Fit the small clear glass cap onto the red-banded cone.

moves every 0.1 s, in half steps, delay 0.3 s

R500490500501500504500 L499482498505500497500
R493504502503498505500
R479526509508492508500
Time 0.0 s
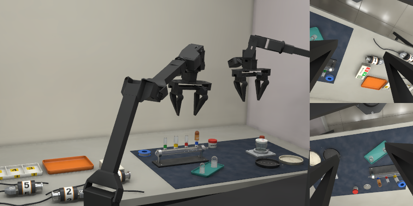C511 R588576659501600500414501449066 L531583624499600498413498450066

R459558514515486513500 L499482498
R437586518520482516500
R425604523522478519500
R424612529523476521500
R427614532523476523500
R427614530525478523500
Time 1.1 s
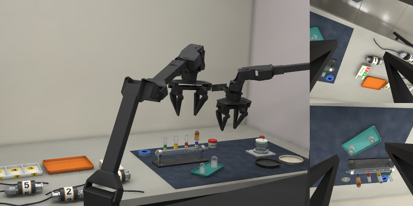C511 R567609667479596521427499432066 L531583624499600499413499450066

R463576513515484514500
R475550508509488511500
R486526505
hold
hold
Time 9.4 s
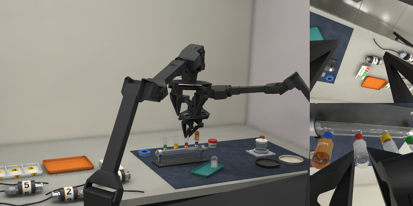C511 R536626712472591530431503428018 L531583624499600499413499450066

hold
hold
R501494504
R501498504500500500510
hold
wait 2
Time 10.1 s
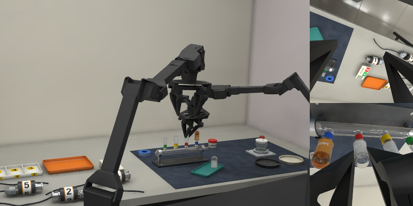C511 R536626712473592530431503428018 L531583624499600499413499450066

R499480502501500504500
R501444496504500507500
R505402489505498512500
R517366476505500512500
R533346463506500510538
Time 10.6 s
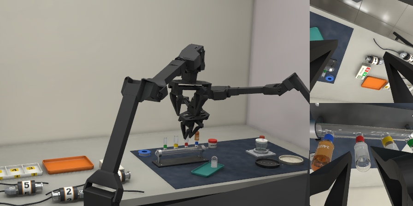C511 R536627712474592529431503428028 L531583624499600499413499450066

R549354451
R559374446
R556394449
R547416459
R531438471
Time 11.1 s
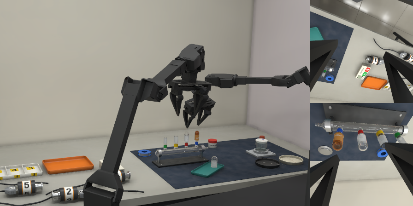C511 R543609706473592530431503428066 L531583624499600499413499450066

hold
hold
hold
R504462499
hold
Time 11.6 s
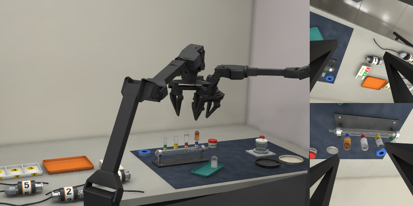C511 R549603700473592530431503428066 L531583624499600499413499450066

hold
hold
hold
hold
hold
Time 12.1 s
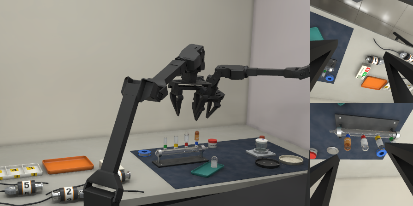C511 R549603700473592530431503428066 L531583624499600499413499450066

hold
hold
hold
hold
hold
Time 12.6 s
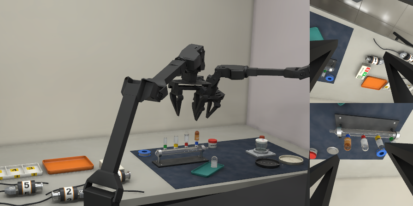C511 R549603700473592530431503428066 L531583624499600499413499450066

done
